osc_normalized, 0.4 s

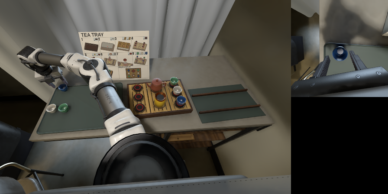R 753 491 67, 13 5 -99, 31 -95 -1, 60. Base. Camera 242 -5 606, 58 -4 -82, -6 -100 0

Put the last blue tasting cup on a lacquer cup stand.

[0.012, -0.005, -0.124, 0.000, 0.000, 0.000, -0.10, 0.000, 0.000, 0.000]
